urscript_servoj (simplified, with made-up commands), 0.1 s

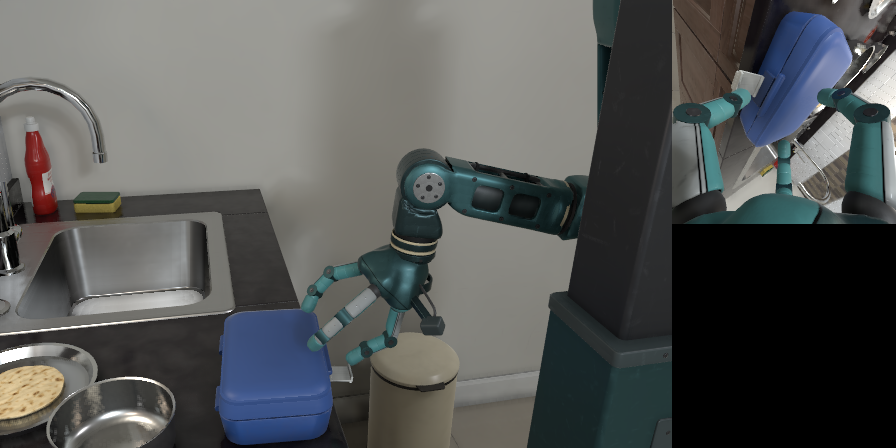R joints -77 -18 120 1 -96 -7, 132 301 87, 7 71 -70, 7 69 72, 88, tips 0 -52 152, 45 26 153, -45 26 153. Torso joints 801. Camera -542 452 525, 90 -21 -38, -22 -97 2
servoj([-1.3500, -0.3219, 2.0949, 0.0130, -1.6702, -0.1248])
rq_move(104)
set_thumb([0.000, -0.052, 0.152])
set_index([0.045, 0.026, 0.153])
set_middle([-0.045, 0.026, 0.153])
set_torso([0.801])

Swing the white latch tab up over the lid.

servoj([-1.3487, -0.3628, 2.0948, 0.0177, -1.5902, -0.1308])
rq_move(82)
set_thumb([0.000, -0.061, 0.152])
set_index([0.053, 0.031, 0.153])
set_middle([-0.053, 0.031, 0.153])
